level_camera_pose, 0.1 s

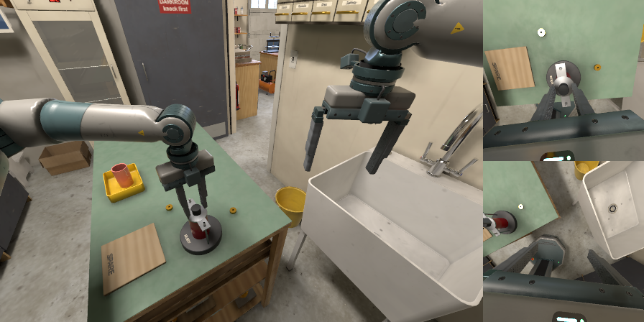R 218 260 330, 0 100 0, 100 0 -7, 128. L -133 433 358, 0 100 0, 82 0 57, 42. Base. Camera 1440, 0 60 80, 100 0 0
R555565333500600500600500493128 L467608340500600500582500557042 B500500500

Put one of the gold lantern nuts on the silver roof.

R554565332500600500600500493128 L471600344500600500579500561042
